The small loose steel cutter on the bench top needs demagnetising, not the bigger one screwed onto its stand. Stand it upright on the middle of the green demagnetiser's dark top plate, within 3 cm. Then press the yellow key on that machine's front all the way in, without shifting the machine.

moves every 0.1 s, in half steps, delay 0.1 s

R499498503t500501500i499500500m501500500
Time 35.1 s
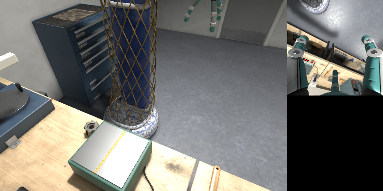C542 R565567439500600500588500452142t500418647i571541647m429541647e508501471

R491504495497500499500t500503501i496498502m504498502
R478514484495500498500t500507502i491495503m509495503
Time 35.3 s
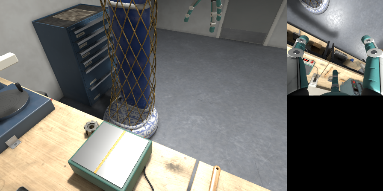C542 R565566439500600500588500452142t500419647i570541647m430541647e508501471

R460530467492502497500t500505501i494496502m506496502
R443540453490502498500t500514503i482490504m518490504
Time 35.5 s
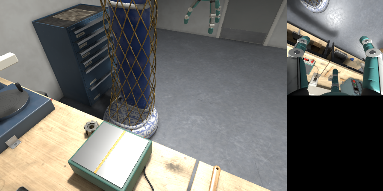C542 R564568437500600498588499452136t500423648i565538649m435538649e507503470

R431552445490504498500t500500499i500500499m500500499
R421552438488504498500t500509502i488493502m512493502
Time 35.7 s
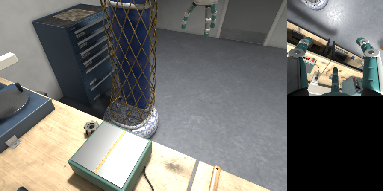C542 R559572433501600495587497452120t500430649i558533651m442533651e502509467

R414554432487504501500t500496497i507504496m493504496
R409558430486504504500t500506500i495497500m505497500
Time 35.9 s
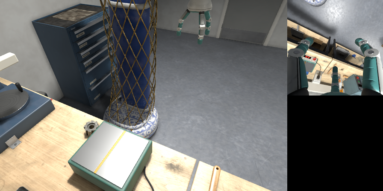C542 R552577427501600492587495451116t500431649i556532651m444532651e496515464

R409556430486504504500t500495497i510505496m490505496
R411556430486504502500t500504499i500500499m500500499
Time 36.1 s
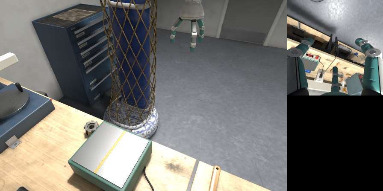C542 R544582421500599488586494450118t500431648i557533649m443533649e489520462

R411556430486504502500t500514500i487493500m513493500
R409558430486506504500t500501499i499500498m501500498
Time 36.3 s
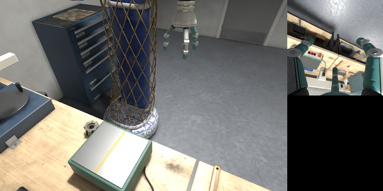C542 R534588413499598483586492449114t500435647i556533648m444533648e480525459

R409558430486506504500t500507500i495497500m505497500
R408558429486504504500t500495499i506503498m494503498
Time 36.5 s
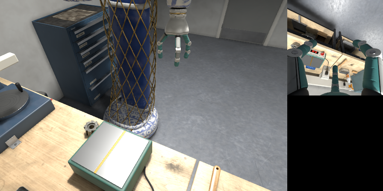C542 R529592408498598480585491448109t500437647i553531648m447531648e477527459

R417552438486504504500i502501499m498501499
R441536454489502500500t500504500i491495500m509495500
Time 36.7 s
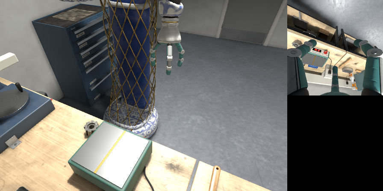C542 R521597401496597476584490447111t500437647i555532647m445532647e471529457

R464520476t500501499i500500499m500500499
R477512486496500500500
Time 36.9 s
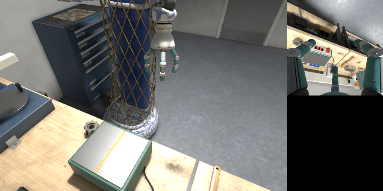C542 R516600397496596473584489447105t500438647i551530647m449530647e466531456

R484508489496500500500
R483508492t500499500i502501500m498501500
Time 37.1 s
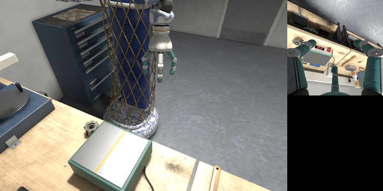C542 R513601396496596472584488447110t500437646i555532646m445532646e464532456

R482510493496502500500
R480510493e536626539
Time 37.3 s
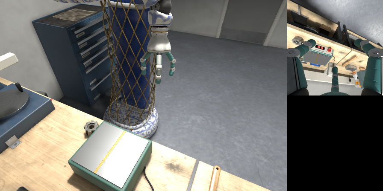C542 R512602395496596471584488447112t500436646i555532647m445532647e463535456

R478510490e535614541
R467518490496504502500e531600537
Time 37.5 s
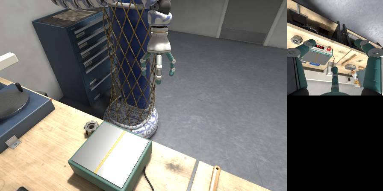C542 R513602394497595470585487448112t500436646i555532647m445532647e464538457

R462522488496506502500e524582531
R460522489496506502500t500502500i498499500m502499500e516564528
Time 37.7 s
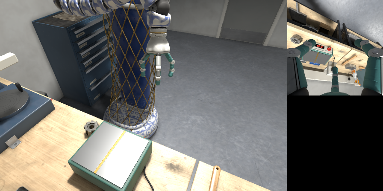C542 R511602393497595469584486448112t500436646i555532647m445532647e466545459

R462518488494504502500t500505501i495497501m505497501e516554528
R461514486492502501500t500502500i498499500m502499500e516550528
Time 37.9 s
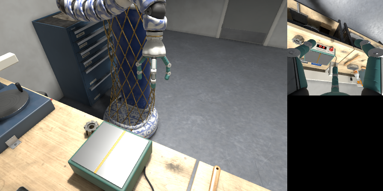C542 R507605392496595469583486447110t500437646i554531647m446531647e468552462

R455520487492502501500t500505500i494497500m506497500e516554532
R452520486492502501500t500499500i501500500m499500500e512550532
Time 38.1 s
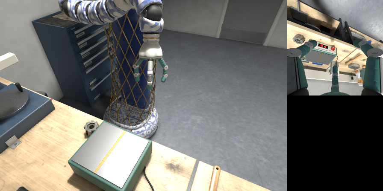C542 R504606391496594467583485447105t500440647i552530647m448530647e469556464

R445522484492504501500i500500499m500500499e509548531
R431524482490504502500t500505500i492495500m508495500e507550532
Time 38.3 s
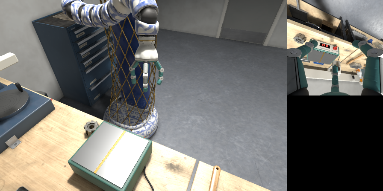C542 R498608389496593464583483446103t500440647i551530647m449530647e470562468

R417528479489504500500t500502500i498499500m502499500e500552535
R405534478487504501500t500512500i486492500m514492500e497556534
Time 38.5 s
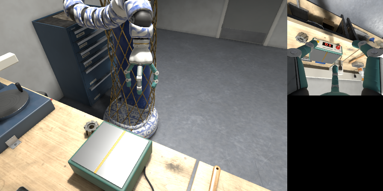C542 R494610387495593462582482446096t500443647i548527647m452527647e470564469

R398536476487504501500t500501500i502501500m498501500e497560529
R395538478486504504500t500499500i499499500m501499500e503568523
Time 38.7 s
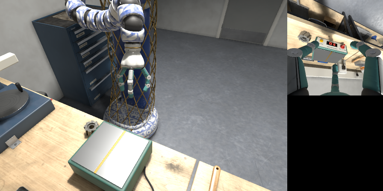C542 R485613385495591459582480446085t500447647i543525647m457525647e470569472

R389538476486504502500t500498500i504503500m496502500e496576515
R384538474484504503500t500499500i498499500m502499500
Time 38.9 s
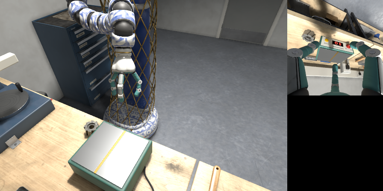C542 R474617382495589455581478446090t500445647i545526647m455526647e469578475

R379540472484504503500t500509499i487493498m513493498
R381540473484506503500t500505500i498498500m502499500
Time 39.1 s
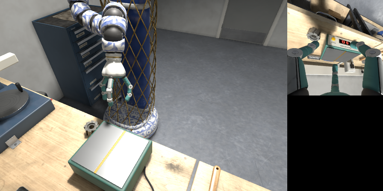C542 R466620380494588452581476446089t500445647i544526647m456525647e468581475

R389536474484504503500t500502500i499499500m501499500
R406530480486504502500t500501500i504502500m496502500
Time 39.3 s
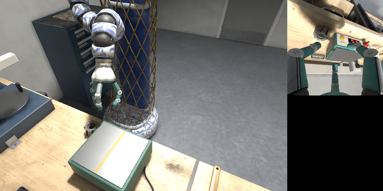C542 R453624377493585447580473446079t500450647i540523647m460523647e463588476

R429526487490504502500
R452516490i501501500m499501500
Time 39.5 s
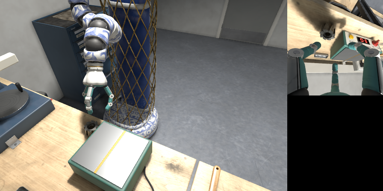C542 R448626375493583445580472446080t500450647i541524647m459524647e461590476

R476506495496502502500
hold
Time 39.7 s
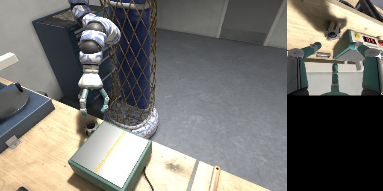C542 R443628374492582444579471446081t500451646i542524646m458524646e459592476

hold
hold
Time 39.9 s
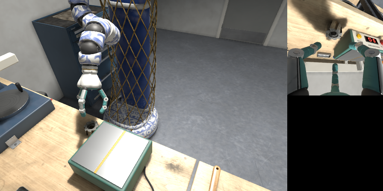C542 R443628374491582444579471446081t500451646i542524647m458524647e458592476

hold
hold
R503498503
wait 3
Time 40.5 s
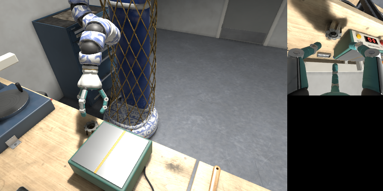C542 R443628374491582444579471446081t500451646i542524647m458524647e458593476

R497518499502500499500
R494542496504500498500
R490568491508500499500
